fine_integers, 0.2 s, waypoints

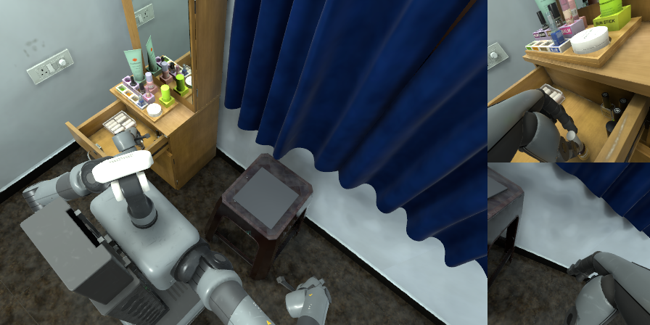R 338 -469 132, 0 0 -100, 97 -25 0, 96, tips 17 -13 122, 29 106 123, 6 107 125, -18 107 121. L 319 494 78, 21 -12 -97, -37 -93 3, 0, tips 16 -35 124, 25 -60 125, 6 -43 69, -13 -40 61. Base. Camera -47 -330 1365, 43 28 -86, 68 -72 11
33839,-46880,13181,-24787,-19215,9,9600,1684,-1269,12194,2906,10596,12349,560,10700,12461,-1797,10679,12108,31875,49445,7786,29909,-5675,3568,38,1554,-3464,12370,2461,-5953,12514,560,-4350,6911,-1323,-4026,6094,0,0,0

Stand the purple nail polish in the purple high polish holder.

33834,-46888,13183,-24788,-19213,10,9600,1682,-1267,12195,2905,10593,12351,560,10697,12462,-1797,10676,12109,32304,51140,10379,29913,-5689,3567,0,1800,-4341,12150,2361,-5052,12223,560,-4350,6611,-1323,-4026,5794,-2,0,2
